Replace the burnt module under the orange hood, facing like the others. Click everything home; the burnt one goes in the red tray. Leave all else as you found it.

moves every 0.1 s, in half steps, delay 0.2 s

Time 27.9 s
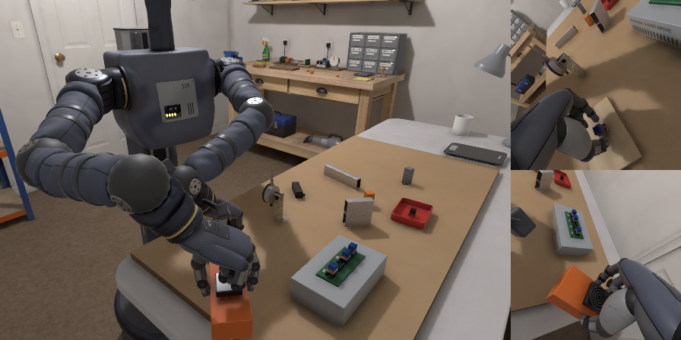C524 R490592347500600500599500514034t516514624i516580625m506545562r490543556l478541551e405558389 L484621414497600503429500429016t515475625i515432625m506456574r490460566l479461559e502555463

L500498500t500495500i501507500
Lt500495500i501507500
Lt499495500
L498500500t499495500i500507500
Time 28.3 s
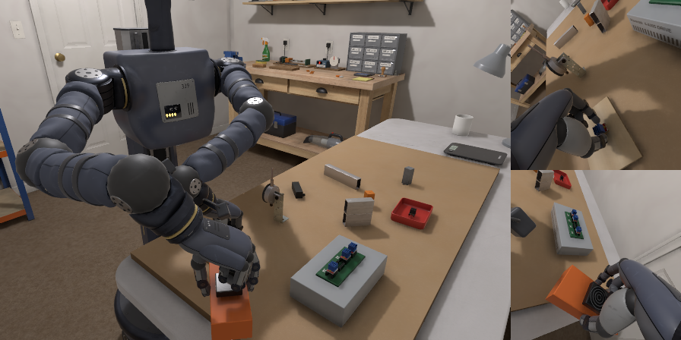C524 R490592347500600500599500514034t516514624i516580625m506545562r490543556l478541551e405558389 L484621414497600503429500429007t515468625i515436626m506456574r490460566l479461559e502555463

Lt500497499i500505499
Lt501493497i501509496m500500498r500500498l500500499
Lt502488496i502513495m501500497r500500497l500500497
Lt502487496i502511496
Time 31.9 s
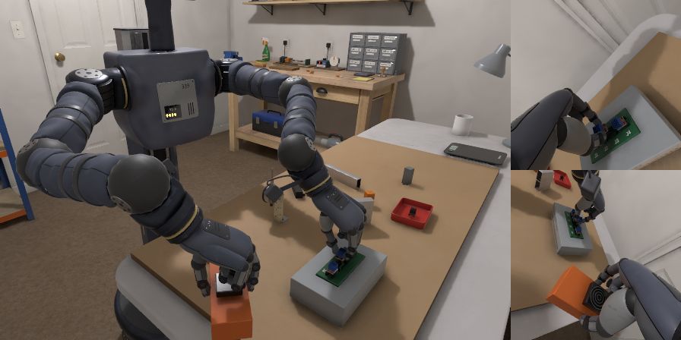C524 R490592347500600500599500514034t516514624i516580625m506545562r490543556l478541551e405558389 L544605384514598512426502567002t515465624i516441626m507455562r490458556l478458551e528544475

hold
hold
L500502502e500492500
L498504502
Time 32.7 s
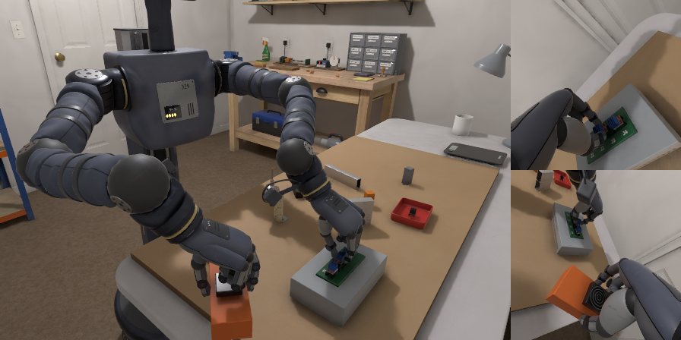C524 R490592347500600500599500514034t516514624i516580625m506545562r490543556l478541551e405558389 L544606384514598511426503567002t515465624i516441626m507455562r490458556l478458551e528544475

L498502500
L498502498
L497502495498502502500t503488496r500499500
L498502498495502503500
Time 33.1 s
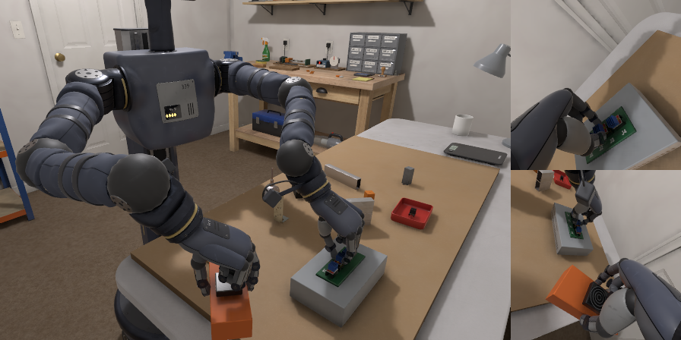C524 R490592348500600500599500514034t516514624i516580625m506545562r490543556l478541551e405558389 L543607384514598511426503567002t515465624i516441626m507455562r490458556l478458551e528544475

L502502502490500508500
L505504505485500514500
L507506505483500517500
L507506507483500515500
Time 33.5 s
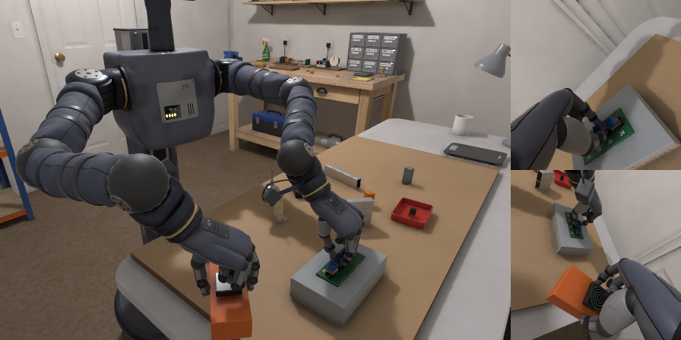C524 R490592348500600500599499514034t516514624i516580625m506545562r490543556l478541551e405558389 L543607384510599506426504568002t515465624i516441626m507455562r490457556l478458550e532544478

L505506505488500510500
hold
hold
Lt503484495i502515495m500500501l500500501
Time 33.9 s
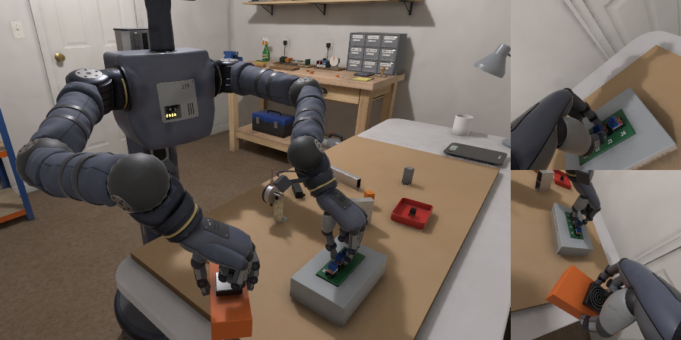C524 R490591348500600500599500514034t516514624i516580625m506545562r490543556l478541551e405558389 L544607385501600496426504567002t516465624i516442626m507455562r490457556l478458550e537545483

L500508498t504472488i505527487m500501502r500500501
L500514498t506461479i508537478
L500520500t506460478i508537477m500500501
L500524500m500499499r500500499
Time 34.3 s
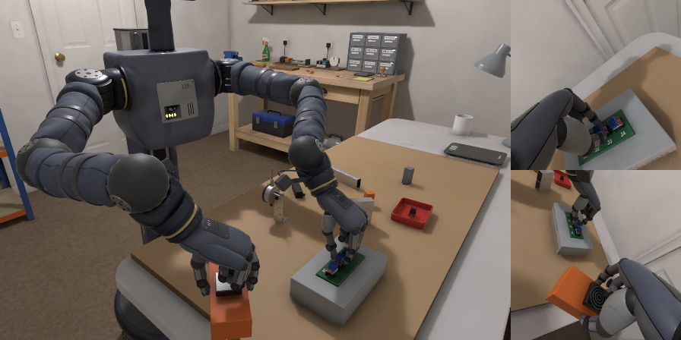C524 R489591348500600500599500514034t516514624i516580625m506545562r490543556l478541551e405558389 L544607385501600496426504567001t516465624i516442625m507455564r490457557l478458551e537546482

L500528500
L502528500
hold
Lt505461479i508538477
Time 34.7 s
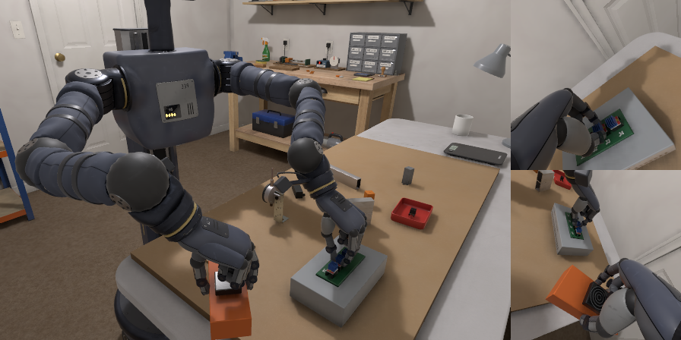C524 R489591348501600500599499514034t516514624i516580625m506545562r490543556l478541551e405558389 L544609385502600495426504567001t516464624i516442625m507455563r490457556l478458551e536547482

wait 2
L502514498t504465483i507534481l501500499
L500506498t504468485i506531483
L500500498t504471486i506529485
L500494500t503472488i505527487
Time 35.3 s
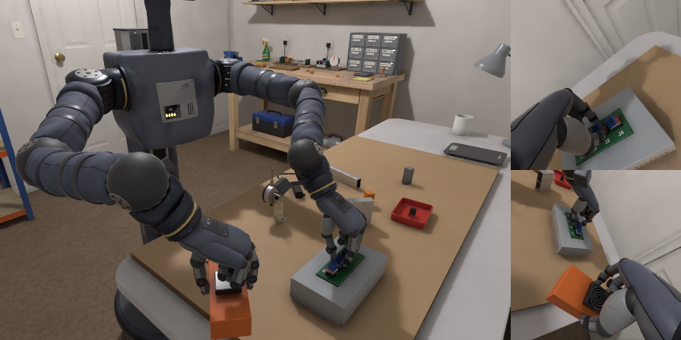C524 R489591348501600500599499514034t516514624i516580625m506545562r490543556l478541551e405558389 L544609385501600495426504567001t515464624i516442625m507455563r490457556l478458551e536547482

L500494500t503473488i505526487
L500494500t503474489i505525488
hold
Lt503475490i505524489
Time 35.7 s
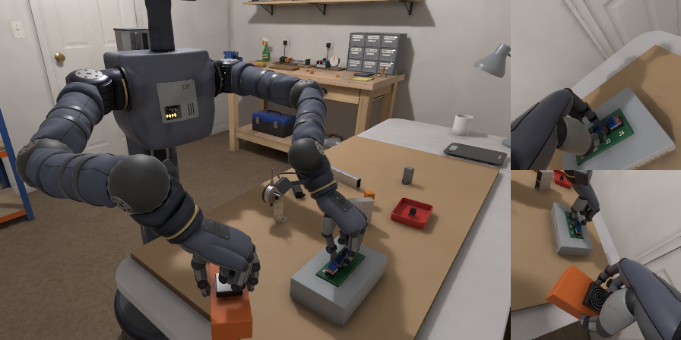C524 R490592347500600500599500514034t516514624i516580625m506545562r490543556l478541551e405558388 L544608385501600496426503567002t515465624i516442625m507455563r490457556l478458551e537546483

Lt502481493i503519492
L500496500t501493498i501506498
Lt500501500i500499500
L500498500t500502500i500498500
L500496500t500502500i500497500
L500480500t500503500i499496500
R502500502 L500458502t500508499i499492500m500502503r500500503l500502504e505472505
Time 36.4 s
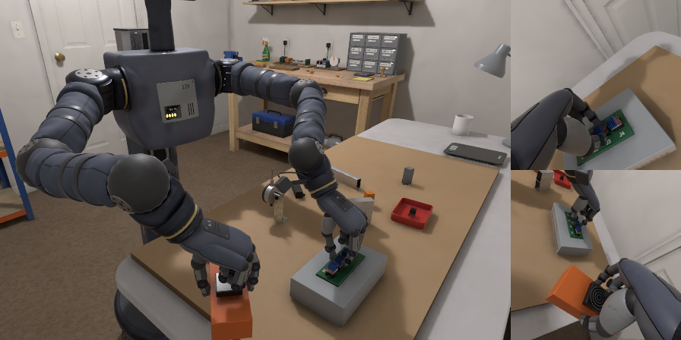C524 R490592347500600500599500514034t516514624i516580625m506545562r490543556l478541551e405558388 L544608384501600496426504567006t515468625i516440625m507455563r490457556l478458551e537546482

R512498510498510500500 L504436513t500507500m500501504r500501504l500501503e514460513
R525498519498524502500 L507426530t500504500i500495500m500500506r500502507l501502506e527458529
R543498532498540502500 L517446562m500500504r500501504l500501503e547462555
R559498543496552499500 L526474592502500502500m500502505r499499504
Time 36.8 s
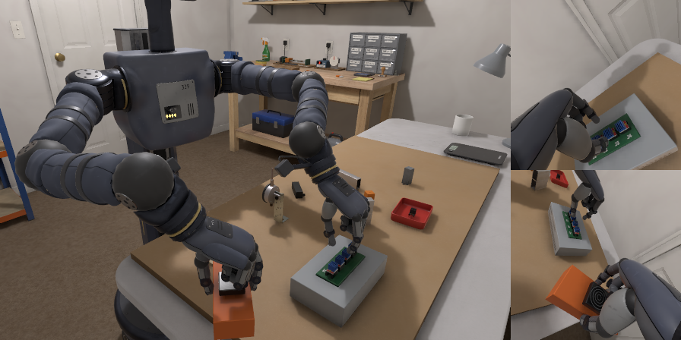C524 R492592349500600500600500506034t516514624i516580625m506545562r490543556l478541551e405558389 L544596387501600496426504567016t515475624i515432625m507456567r490458560l478460554e540539486

R568496551496560499500 L533494610504500503500m500502504r500500502l500500502
R572494552496564499500 L533496612m500501504r500500502
R570496551498564502500 L531500611504500501500e547488600
R565496546498560502500t503534491 L531500611r500501501l500500502
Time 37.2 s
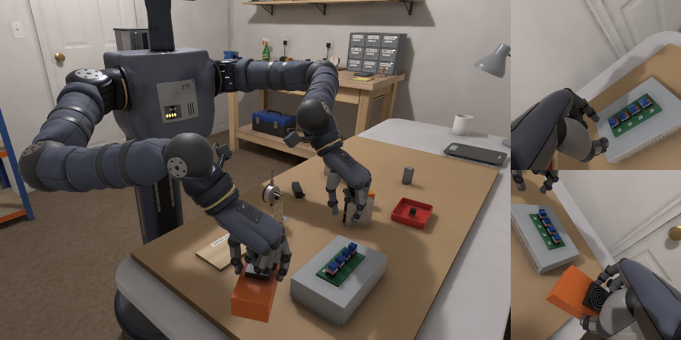C524 R506591359499600497594500465034t516514624i516580625m506545562r490543556l478541551e408559389 L551592408501600496426503567015t515475624i515432626m507458572r490459564l478461557e553535505

R552496536498548500500 L531500611504500503500m499499501r500501501
R536498525498534500500 L533500612504500503500
R516498513 L531500607r500500501l501500501
R503498505 L527500598504500501500r500500501e509494597
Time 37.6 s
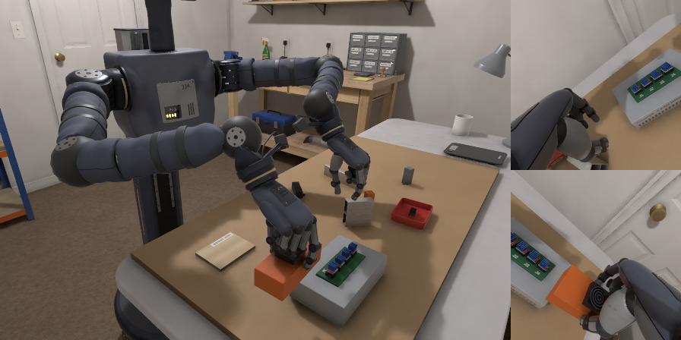C524 R516591366497600497577500436034t516514624i516580625m506545562r490543556l478541551e419558392 L556592429500600498426502567016t515475624i515432626m506457574r490460565l478461559e559534521

R498498500500502500500 L521500577e503494576
L513500553
L507502528
hold
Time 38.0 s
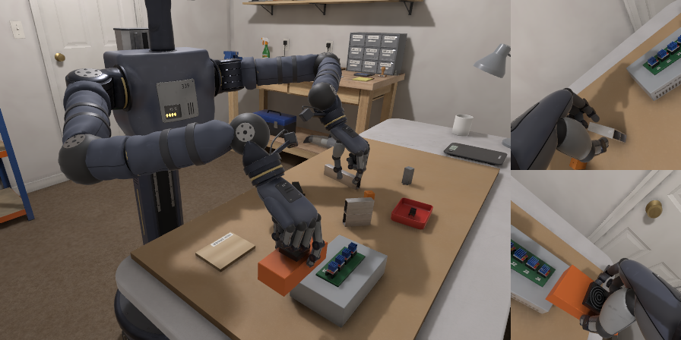C524 R518591367497600497574500432034t516514624i516580625m506545562r490543556l478541551e422557393 L562592448500600499426501567016t515475624i515431626m506457574r490460566l479461560e561534544

L500500500502500500500
hold
R502500502
R514500511
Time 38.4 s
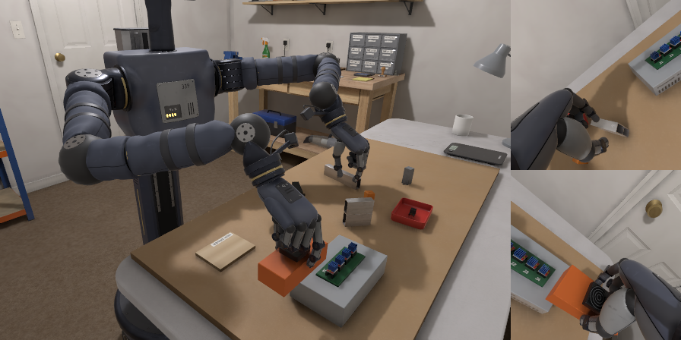C524 R518591367497600497574500432034t516514624i516580625m506545562r490543556l478541551e422557393 L562592449500600500426500567016t515475624i515431626m506457574r490460566l479461560e561534545

R532500524
R554500538500498502500
R570500551
R579498559498498500500e574484538
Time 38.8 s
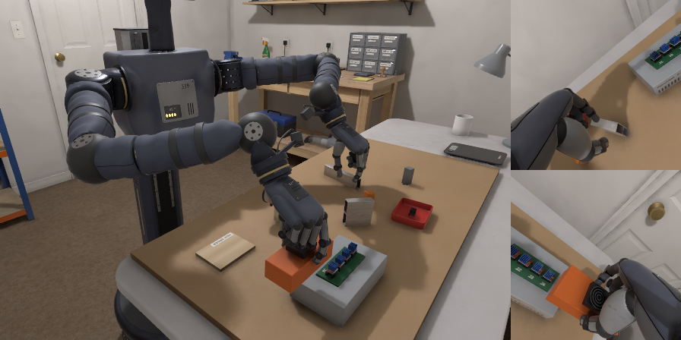C524 R524591371497600497574500433034t516514624i516580625m506545562r490543556l478541551e428557395 L562592449500600500426500567016t515475624i515431626m506457574r490460566l479461560e561534545

R581500559
R576508554498498500500
R564520548
R539538530
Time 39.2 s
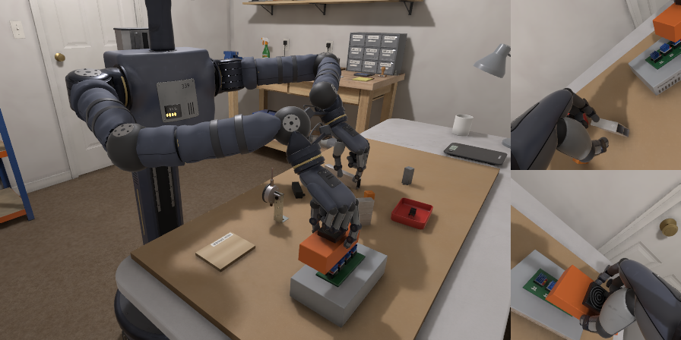C524 R541592383496600496575500434034t516514624i516580625m506545562r490543556l478541551e444554405 L562592450500600500426500567016t515475624i515431626m506457574r490460566l479461560e561534545

R514552511
R500554500
R498546500
R500534500
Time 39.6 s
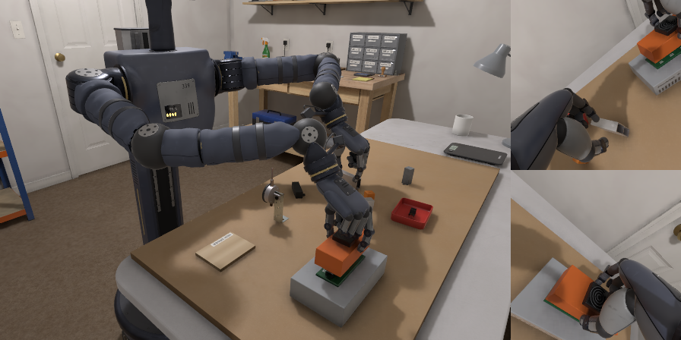C524 R546601387496600496575500434034t516514624i516580625m506545562r490543556l478541551e449558410 L562592449500600500426500567016t515475624i515431626m506457574r490460566l479461560e561534545

R500526500
R500520500
R498524500
R498532500
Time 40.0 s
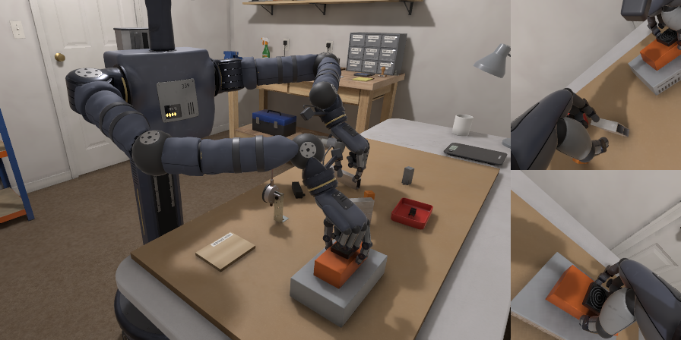C524 R546606387497600495575499434034t516513624i515579625m506545562r490543556l478541551e449561411 L562592450500600500426500567016t515475624i515431626m506457574r490460566l479461560e561534545

R498538498
R498540498
hold
hold
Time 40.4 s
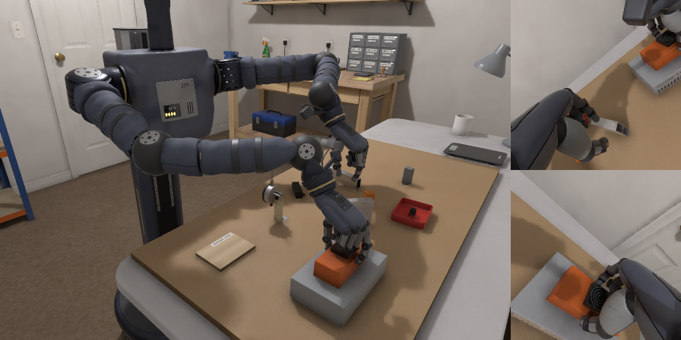C524 R546607387498600495575498434035t515513624i515579625m506545562r490543556l478541551e449562411 L562591450500600500426500567016t515475624i515431626m506457574r490460566l479461560e561534545

R496526497
R496514497e497498495
R498504498e497494495
R498496500e499492496
R498494500
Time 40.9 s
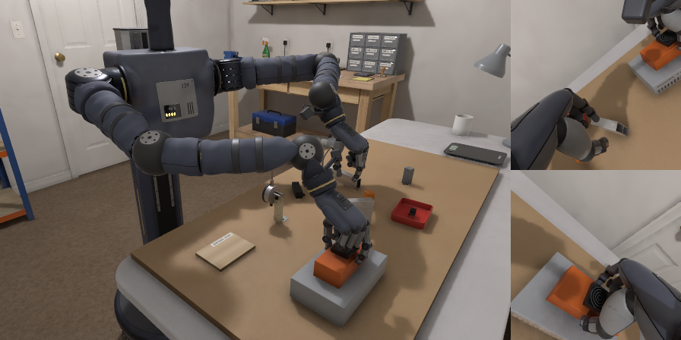C524 R546606387497600495575499434035t516513624i515579625m506545562r490543556l478541551e449561410 L562592450500600500426500567016t515475624i515431626m506457574r490460566l479461560e561534545

hold
hold
R498496500t501528495i502474495
R498498500t500509499i500491499
Rt500499500i500501500
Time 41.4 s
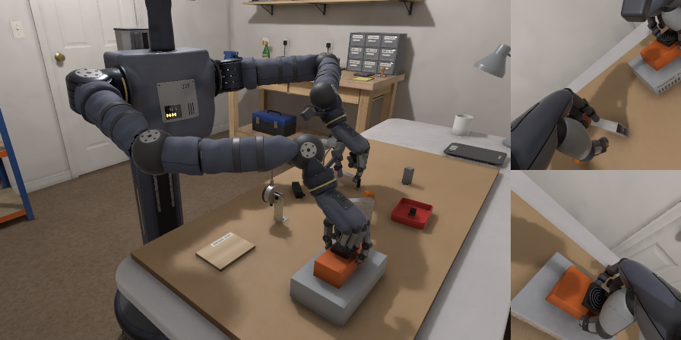C524 R546606387497600495575500434035t516512624i515579625m506545562r490543556l478541551e448560410 L563592449500600500426500567016t515475624i515431626m506457574r490460566l479461560e561534545

R498500500t500498500i500502500
R498502500t500497500i500503500
R498500500t500496500i500503500
R500482500t499489500i500512500m500499505r500498504l500500503
R498456500t499491500i500510500m500498507r500499504l500499503
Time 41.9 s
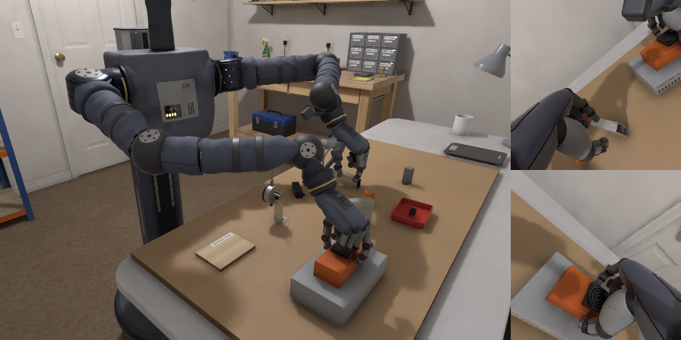C524 R546606387496600496575500434040t516509624i515583625m506545562r490543556l478541551e448560410 L562592450500600500426500567016t515475624i515431626m506457574r490460566l479461560e561534545

R493430503t499495500i500506500m500499508r500498507l501498506
R483416505m500499507
R460414509t500501500m500500505r500500504l500500503
R438418515r500500502l500500502
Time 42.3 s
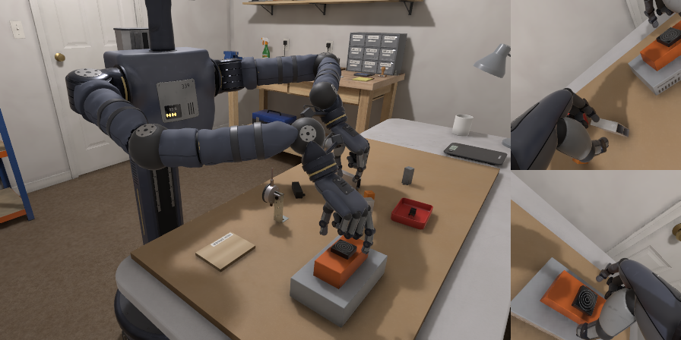C524 R544593388496600495575500434052t515501624i515592625m506544571r490541562l479539557e447555408 L563592450500600500426500567016t515475624i515431626m506457574r490460566l479461560e561534545

R428428517r500500502l500500502e447478456
R428436517e446476460
R441454514r500500502
R460468509
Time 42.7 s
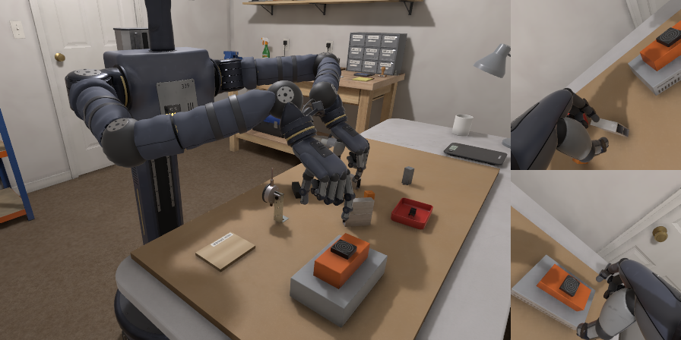C524 R531577391497600495575499434051t515501624i515592625m506544574r490541565l478539559e436550399 L562592449500600500426500567016t515475624i515431626m506457574r490460566l479461560e561534545

R481484505
L500500500
hold
hold
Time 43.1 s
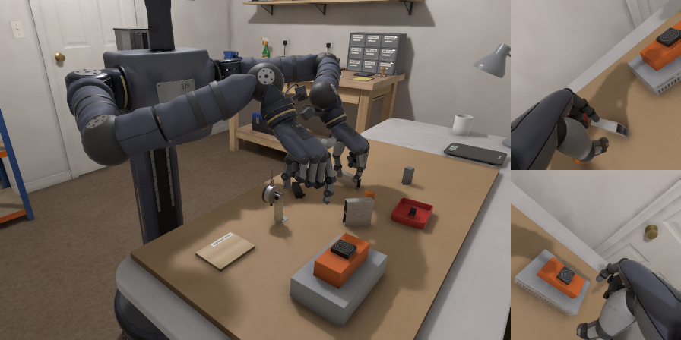C524 R525573392497600495575500434051t515501624i515592625m506544574r490541566l478539559e432549396 L562592450500600500426500567016t515475624i515431626m506457574r490460566l479461560e561534545

hold
hold
R500500502
hold
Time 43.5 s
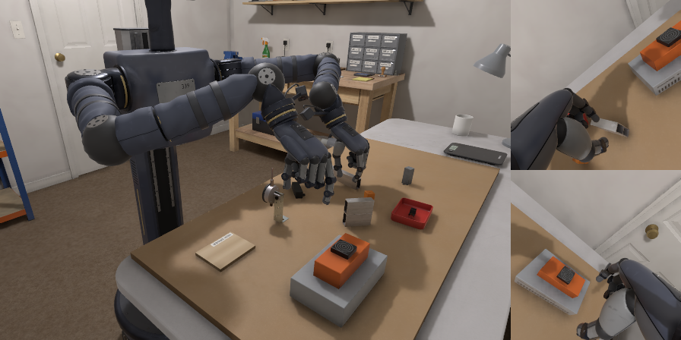C524 R525573392496600496575500434051t515501624i515592625m506544574r490541566l479539559e432549396 L562592450500600500426500567016t515475624i515431626m506457574r490460566l479461560e561534545

hold
hold
hold
hold
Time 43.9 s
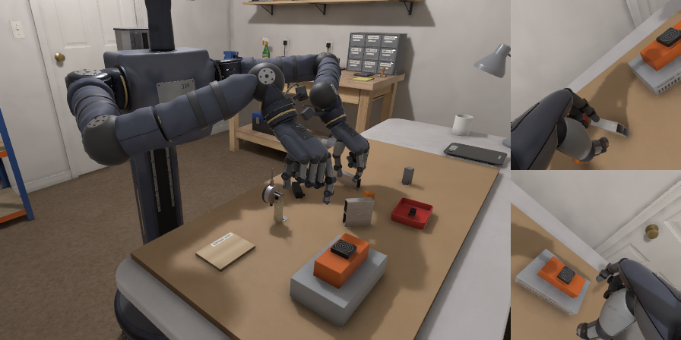C524 R525573392496600496575500434051t515501624i515592625m506544574r490541566l479539559e432549396 L562592450500600500426500567016t515475624i515431626m506457574r490460566l479461560e561534545

done
